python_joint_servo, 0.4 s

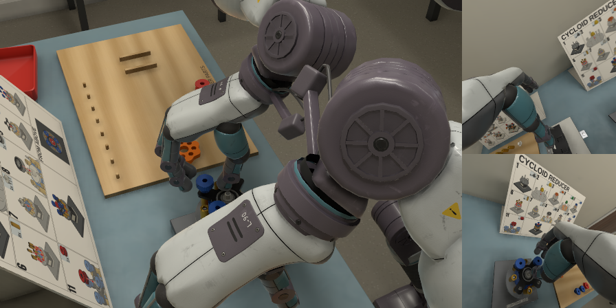R joints 146 24 -102 120 75 -99 125, 649 13 938, -1 0 -100, 84 -54 -1, 31, tips 21 32 154, 33 84 155, 9 83 154. L joints 111 57 -48 115 65 -96 47, 734 276 1047, 0 0 -100, -100 0 0, 119, tips 22 14 152, 30 -130 154, 6 -130 154. Torso joints 289. Camera 824 529 1538, -27 -65 -72, -93 37 1
right.servo_j([2.552, 0.424, -1.789, 2.091, 1.308, -1.736, 2.180])
right.gripper.move(0.031)
right.move_thumb(0.021, 0.032, 0.154)
right.move_index(0.033, 0.084, 0.155)
right.move_middle(0.009, 0.083, 0.154)
left.servo_j([1.937, 0.988, -0.843, 2.006, 1.129, -1.684, 0.817])
left.gripper.move(0.119)
left.move_thumb(0.022, 0.014, 0.152)
left.move_index(0.030, -0.130, 0.154)
left.move_middle(0.006, -0.130, 0.154)
torso.move(0.289)

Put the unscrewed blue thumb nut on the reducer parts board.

right.servo_j([2.547, 0.423, -1.791, 2.090, 1.303, -1.734, 2.182])
right.gripper.move(0.029)
right.move_thumb(0.022, 0.034, 0.153)
right.move_index(0.033, 0.082, 0.155)
